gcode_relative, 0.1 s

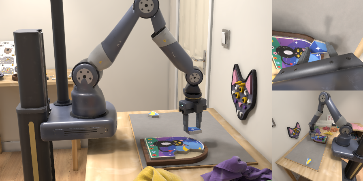R 488 -79 82, 0 0 -100, 92 38 0, 55. Base. Camera 89 -1400 611, 12 96 -26, 99 -13 -1

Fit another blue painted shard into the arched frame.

G91 G1 X-13.4 Y-23.7 Z0.0 A-0.3 B-0.1 C-1.7 S49.9
